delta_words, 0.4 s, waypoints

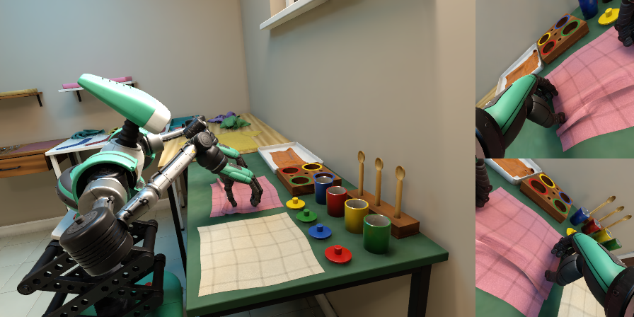R -26 383 752, 0 100 1, 99 -1 17, 39, tips 15 20 125, 21 74 125, 4 74 126, -12 74 122, -27 77 110. L -61 384 945, 1 100 0, -99 1 -16, 41, tips 15 -19 125, 21 -74 125, 4 -74 125, -12 -74 122, -27 -74 109. Base. Camera 1189, -4 31 95, 99 11 0

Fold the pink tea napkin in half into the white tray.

R left 2 down 6 near 1 close 8t500506499i500495499m500496499r500498500l500497500 L left 4 down 7 close 21t500488499i500507499m500505499r500502500l500501500 B500500500
